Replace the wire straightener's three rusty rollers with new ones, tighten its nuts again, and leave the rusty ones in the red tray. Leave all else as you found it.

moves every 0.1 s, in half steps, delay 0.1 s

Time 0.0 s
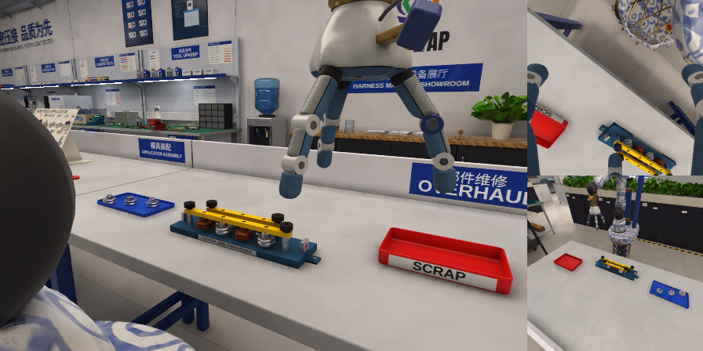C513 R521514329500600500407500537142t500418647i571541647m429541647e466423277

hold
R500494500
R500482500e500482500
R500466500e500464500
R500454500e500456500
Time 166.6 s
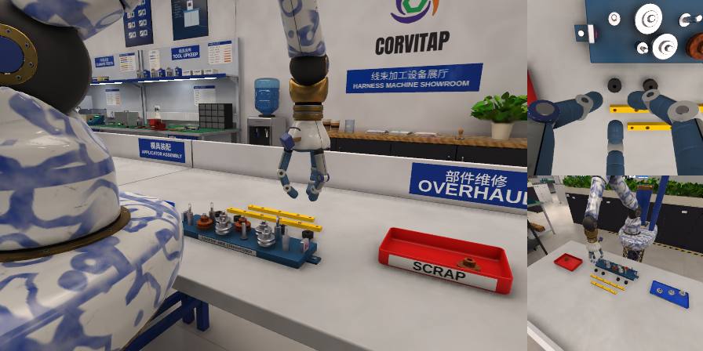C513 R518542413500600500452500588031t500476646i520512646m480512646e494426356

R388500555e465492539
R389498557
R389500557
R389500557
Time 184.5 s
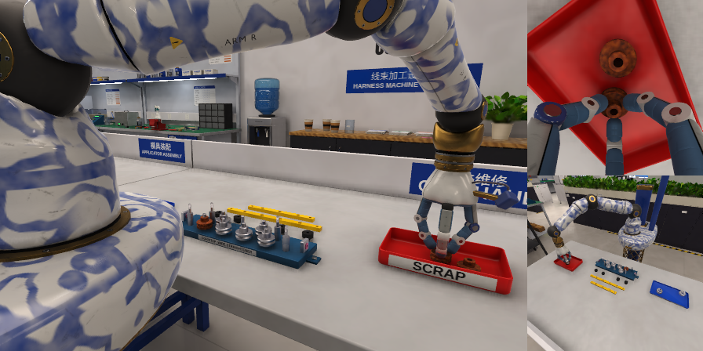C513 R584562389500600500400500502021t500483646i516509646m482509646e524468343

Rt500510495i486492492m515492492
Rt500501498i496498497m505498497
R500500500500502500500t500495500i503502500m498502500
R500500500500500500500t500494500i505503500m497503500
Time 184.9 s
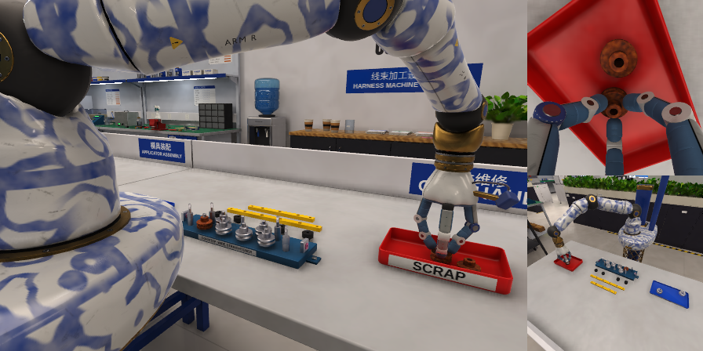C513 R584562389500600500400500501021t500482646i516509646m482509646e524468343

R500496500500498500500t500494501
R500484500500500500500t500498501
R497468499500502500500
R492448503500502500500e491468487
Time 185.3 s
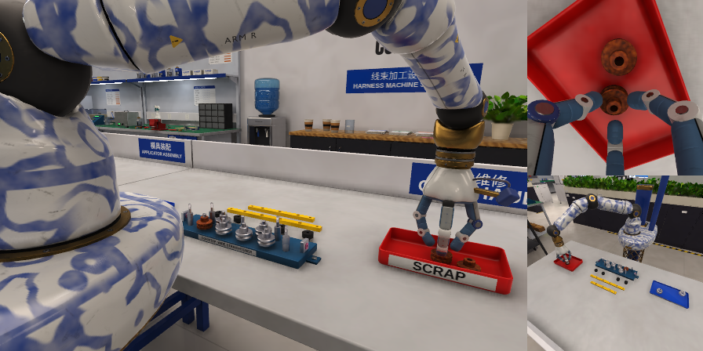C513 R584560390500600501400500501031t500476647i520512646m480512646e524468343

R484432508
R463434516i499500500
R440446529
R419460540
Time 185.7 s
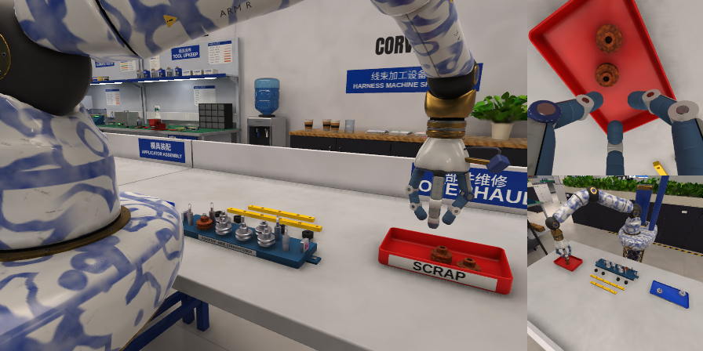C513 R578547392500600501400500502031t500477647i520512646m480512646e521458341

R400474547
R389486552
R385494554
R385500554e471464521
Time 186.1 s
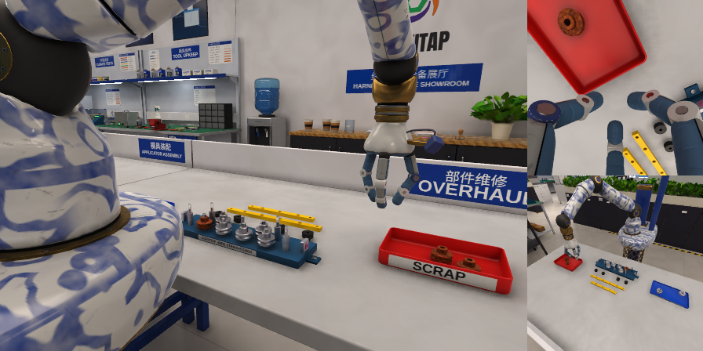C513 R556542402501600500400501502030t500477647i520512646m480512646e514444342

R390500554
R388500555
R387500553
R389500552
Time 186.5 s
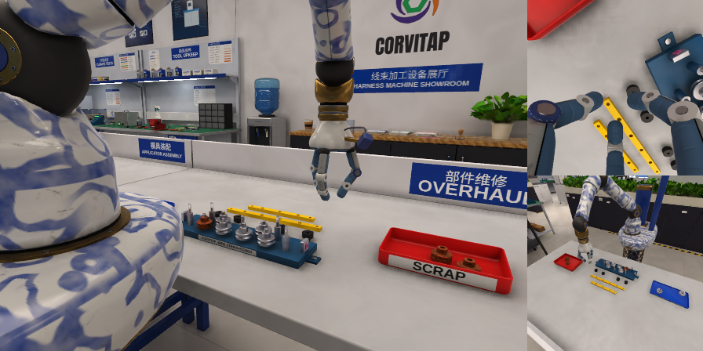C513 R531542414501600500400501502030t500477647i520512646m480512646e507436348

R389500552
R390500554
R390500554
R390498554
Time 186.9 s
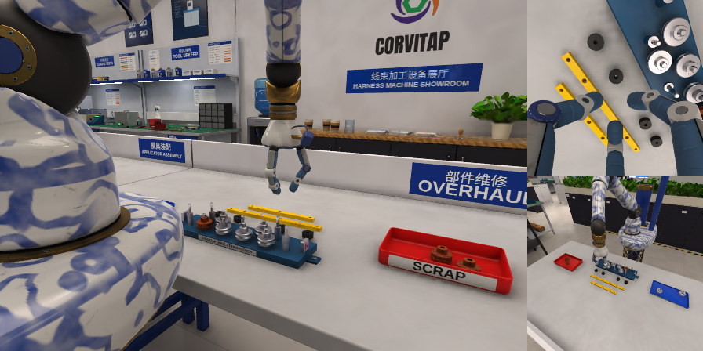C513 R507542425500600500400500502030t500477647i520512646m480512646e499431358

R390498551
R389500552e467502549
R390500554
R390500554
